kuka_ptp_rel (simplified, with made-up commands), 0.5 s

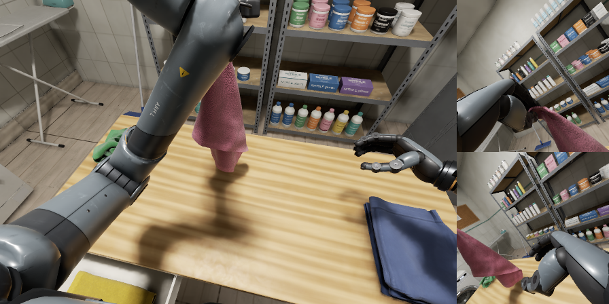R joints -5 98 -32 113 24 33 122, 494 -265 1096, -1 94 -34, 100 1 1, 45, tips 16 16 123, 26 77 125, 6 78 124, -15 78 121. L joints 50 16 -21 125 -8 -109 37, 567 117 1332, 51 6 -86, -85 -12 -52, 0, tips 15 -44 121, 25 -58 125, 6 -55 124, -13 -51 121. Torso joints 746. Base. Head 8 50. Camera 127 10 1496, 64 9 -77, 14 -99 0

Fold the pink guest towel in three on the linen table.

R: PTP_REL {A1 1.01, A2 -1.69, A3 -0.97, A4 -2.07, A5 0.38, A6 3.27, A7 1.67}
R: GRIP(45.2)
L: PTP_REL {A1 10.48, A2 -3.21, A3 -2.15, A4 -3.45, A5 0.07, A6 0.95, A7 0.10}
